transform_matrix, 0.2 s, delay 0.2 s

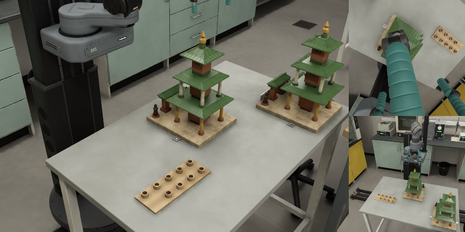R 478 170 445, 1 0 -100, 97 -25 1, 128. Camera 1225 -765 856, -56 60 -57, 73 68 0
matrix: 0.246 0.969 0.006 0.478 0.969 -0.246 0.004 0.170 0.005 0.005 -1.000 0.445; gripper: 0.128

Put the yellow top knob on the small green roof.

done
